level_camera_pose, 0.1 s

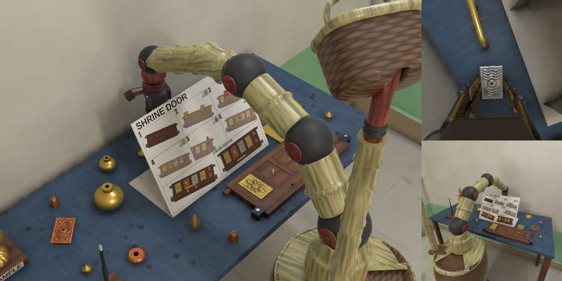R -162 1401 1531, 0 100 -1, 39 -1 -92, 55. Base. Camera 1422, 0 69 73, 100 -1 0
R460850633500600499539499408055 B500500500

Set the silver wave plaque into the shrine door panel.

R460846633500600499539499408045
